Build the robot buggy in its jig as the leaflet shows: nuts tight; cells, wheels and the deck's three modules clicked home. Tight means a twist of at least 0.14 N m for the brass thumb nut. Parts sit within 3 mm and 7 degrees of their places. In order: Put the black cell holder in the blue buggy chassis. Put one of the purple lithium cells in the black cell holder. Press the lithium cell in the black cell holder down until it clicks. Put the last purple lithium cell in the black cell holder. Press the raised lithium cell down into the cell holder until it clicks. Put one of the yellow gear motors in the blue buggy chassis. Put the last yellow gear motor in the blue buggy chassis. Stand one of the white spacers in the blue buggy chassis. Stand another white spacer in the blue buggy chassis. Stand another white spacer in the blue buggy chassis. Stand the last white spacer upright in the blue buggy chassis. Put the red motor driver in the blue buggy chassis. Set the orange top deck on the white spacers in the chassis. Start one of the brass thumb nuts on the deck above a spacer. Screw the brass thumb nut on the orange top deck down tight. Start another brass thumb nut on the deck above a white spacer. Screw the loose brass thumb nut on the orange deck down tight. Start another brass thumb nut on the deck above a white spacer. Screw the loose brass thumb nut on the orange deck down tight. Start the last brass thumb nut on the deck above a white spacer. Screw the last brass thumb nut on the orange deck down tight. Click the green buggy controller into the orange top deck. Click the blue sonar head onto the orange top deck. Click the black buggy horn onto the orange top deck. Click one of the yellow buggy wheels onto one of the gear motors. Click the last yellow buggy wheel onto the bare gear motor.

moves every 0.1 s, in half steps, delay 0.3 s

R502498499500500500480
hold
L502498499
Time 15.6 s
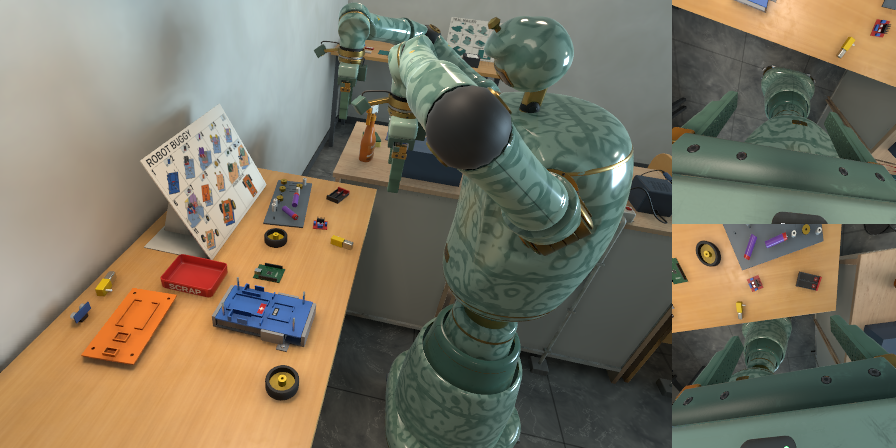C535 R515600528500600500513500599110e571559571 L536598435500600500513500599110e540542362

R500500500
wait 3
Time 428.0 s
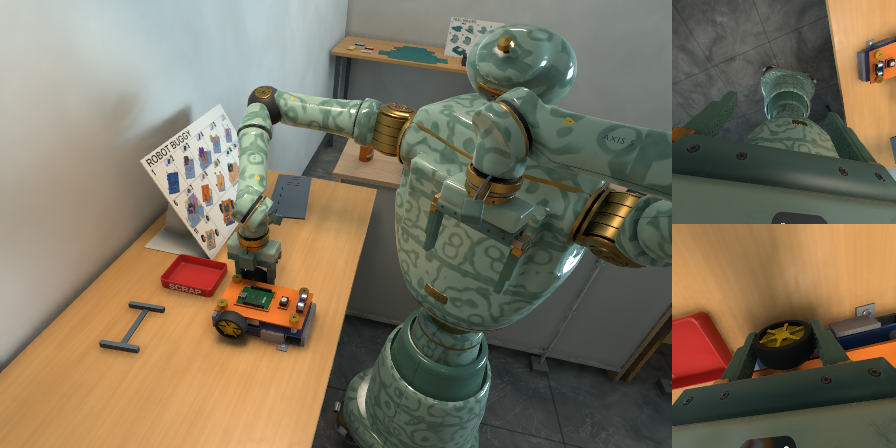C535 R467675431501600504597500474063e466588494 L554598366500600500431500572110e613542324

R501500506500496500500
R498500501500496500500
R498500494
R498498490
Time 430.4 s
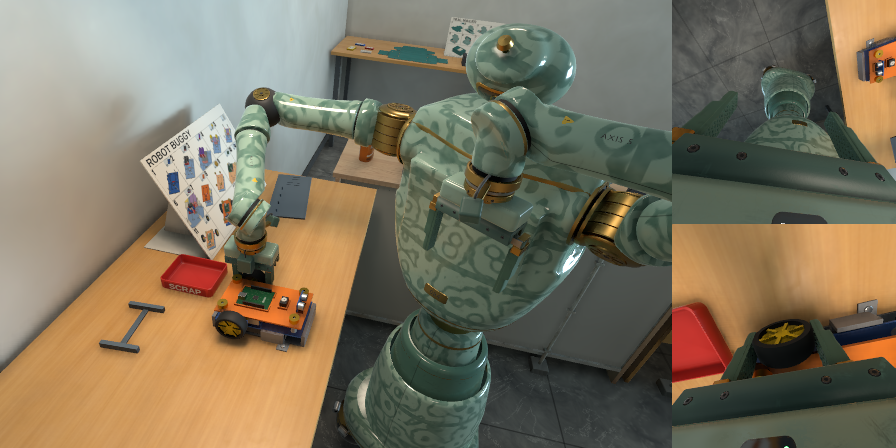C535 R466675429502600507597499478063e465588490 L554598366500600500431500572110e613542324

R498500496
R498498501500502500512
hold
R500498500
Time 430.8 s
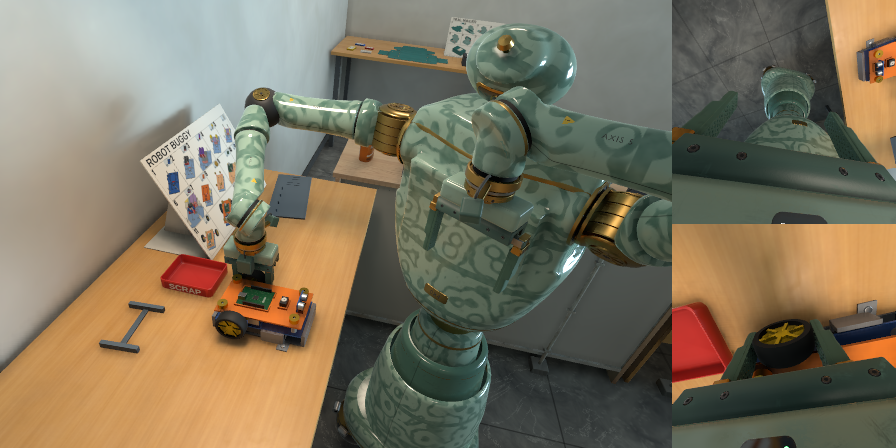C535 R466675429502600507597499478063e465588490 L554598366500600500431500572110e613542324

hold
hold
R500492500
R500482500
R500462500
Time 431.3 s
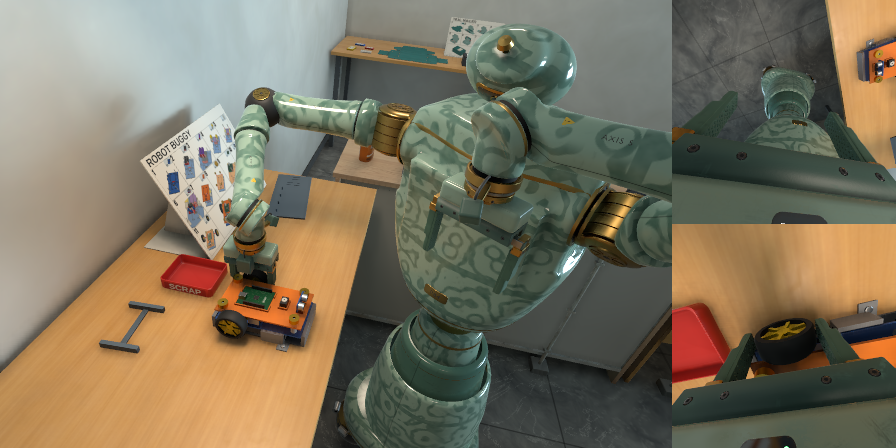C535 R466675429502600507597499477075e465588490 L554598366500600500431500572110e613542324

R503440501
R503416503
R506396504
R515386515
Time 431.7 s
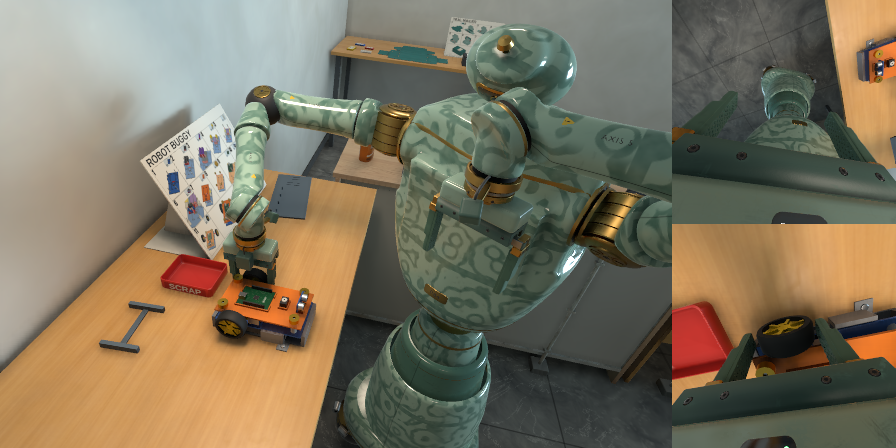C535 R466670429502600507597499477075e466585493 L553598366500600500431500572110e613542324

R529382527502500499535
R543394540
R551412548
R547446543e521492543
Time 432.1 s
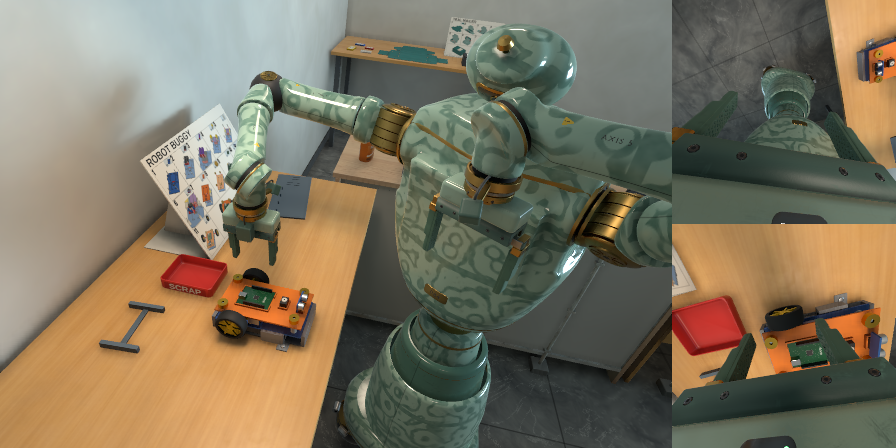C535 R468648431502600506597499477075e469578500 L553598366500600500431500572110e613542324

R536474533e515496530
R519492518
hold
hold
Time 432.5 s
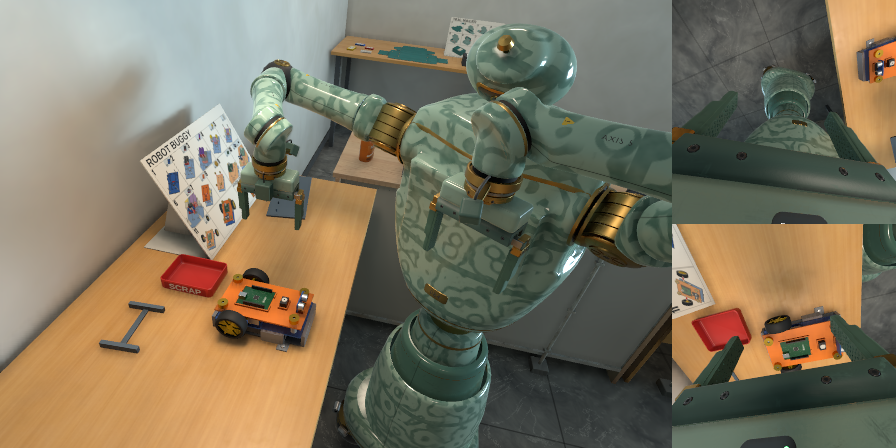C535 R477632440502600506597500477110e473576509 L554598366500600500431500572110e613542324

hold
hold
hold
hold
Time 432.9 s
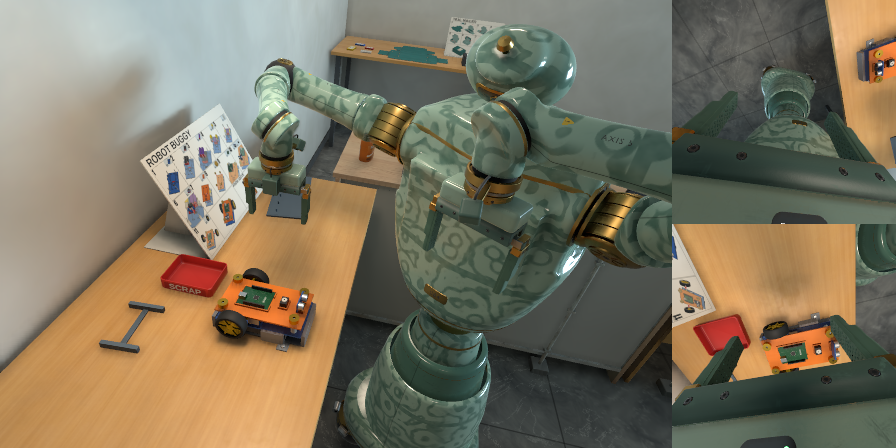C535 R479632441502600507597499477110e473576510 L553598366500600500431500572110e613542324

hold
hold
hold
hold
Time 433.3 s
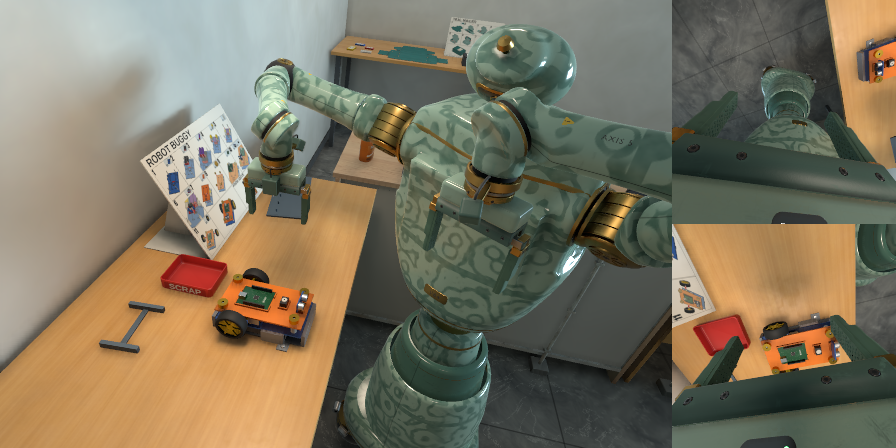C535 R479632441502600507597499477110e473576510 L553598366500600500431500572110e613542324

hold
hold
hold
hold
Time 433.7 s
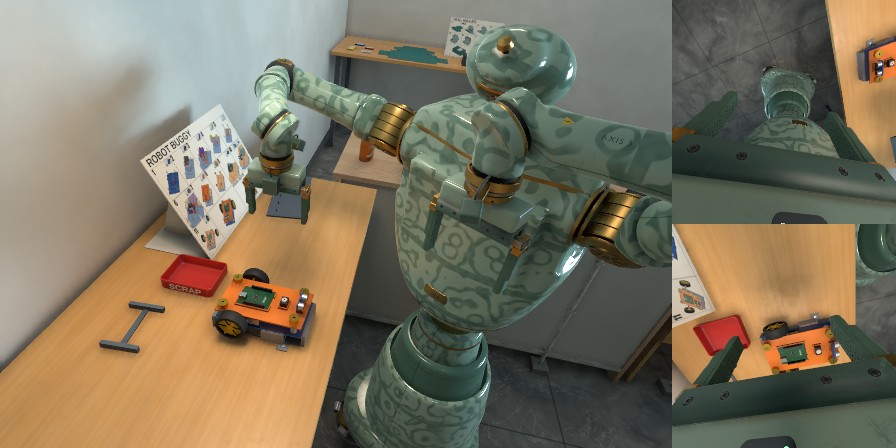C535 R479632441502600507597499477110e473576510 L553598366500600500431500572110e613542324

done
